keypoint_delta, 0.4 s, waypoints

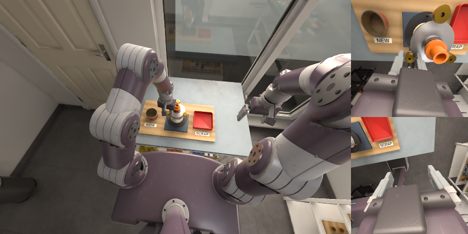R 340 515 284, 0 100 0, 99 0 -12, 94. L -47 685 424, 0 100 1, 96 0 -28, 33. Base. Head 7 60. Camera 878, 0 87 49, 100 0 0

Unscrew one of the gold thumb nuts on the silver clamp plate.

R500501501501500500501500500 L500500500466500503535500496 B500499500
